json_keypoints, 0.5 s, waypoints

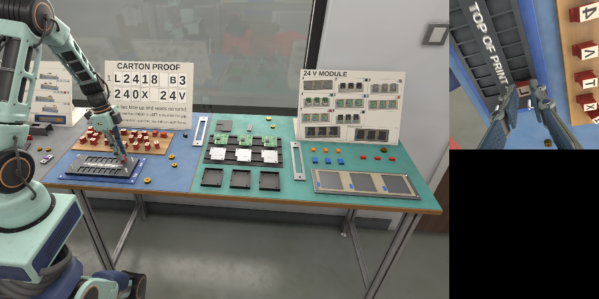R 434 -74 46, -9 -19 -98, 100 -1 -10, 20. Base. Camera -456 -591 746, 80 10 -59, 11 -99 -2
{"arm": {"points": [445.7, -51.7, 162.8, 414.3, -74.3, 47.5, 454.2, -74.6, 43.7]}, "base": [0.0, 0.0, 0.000]}

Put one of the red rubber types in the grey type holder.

{"arm": {"points": [429.9, -80.3, 160.7, 416.0, -81.2, 40.5, 446.6, -81.0, 40.9]}, "base": [0.1, 0.0, 0.000]}
